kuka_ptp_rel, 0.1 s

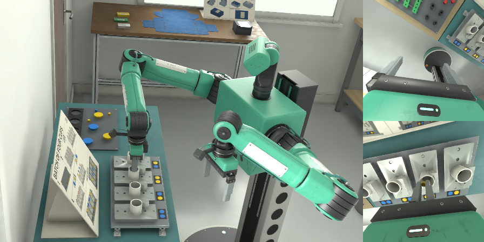R joints 104 27 -104 105 -79 80 -86, 540 -68 97, -1 0 -100, -33 -94 0, 11. L joints 128 65 -96 106 -66 113 -135, 474 381 336, 0 0 -100, 0 -100 0, 110. Torso joints 589. Camera 1173 1302 1228, -44 -74 -51, -89 45 12

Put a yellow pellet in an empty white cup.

R: GRIP(0.1)
L: PTP_REL {A1 -0.02, A2 0.02, A3 -0.01, A4 -0.03, A5 -0.02, A6 0.00, A7 -0.05}
